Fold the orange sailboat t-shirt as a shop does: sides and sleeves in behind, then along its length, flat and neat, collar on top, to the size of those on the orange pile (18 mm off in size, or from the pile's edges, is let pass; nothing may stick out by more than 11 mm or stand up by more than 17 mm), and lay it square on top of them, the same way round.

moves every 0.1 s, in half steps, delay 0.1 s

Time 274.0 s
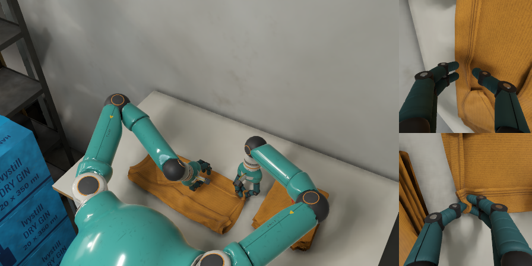C544 R526827505488599498420491559000t500495645i512510647m488512645e565761439 L488822520538577552455564438024t500521646i512480647m488480647e417753541

hold
hold
L502502501
L502506501
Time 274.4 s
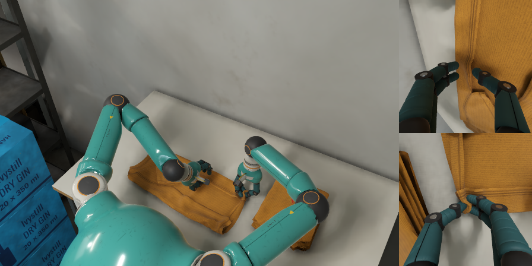C544 R526827504488599498420491559000t500495645i512510647m488512645e565761439 L488822520538576552454565439024t500521646i512480647m488480647e417753541

L503512502501500498500
L504514505502500497500
L504514505
L504510505501500498500
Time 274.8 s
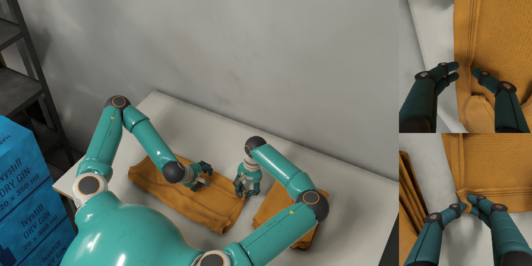C544 R526827505488599498420491559000t500495645i512510647m488512645e565761439 L489824521539575553455566440024t500521646i512480647m488480647e417755542

L505508506501500498500
L507506507501500498500e503500500
L506502509e502492497
L507500510e497494500
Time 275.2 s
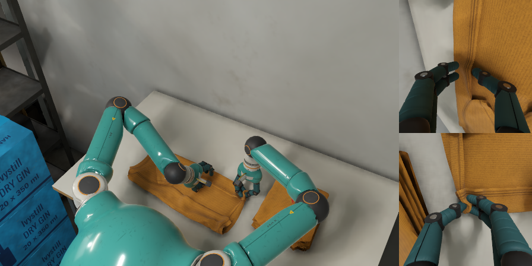C544 R526827505488599498420491559000t500495645i512510647m488512645e565761439 L490826523540574554456567440024t500521646i512480647m488480647e418756542

L506500512
L509500511
L509500509
L505500506
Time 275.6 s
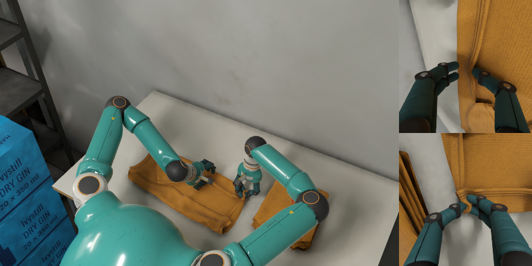C544 R526827505488599498420491559000t500495645i512510647m488512645e565761439 L492826525540574554456567440024t500521646i512480647m488480647e417756542

hold
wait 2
Lt500495500i500505500m500505500
hold
Lt500495500i500505500m500506500
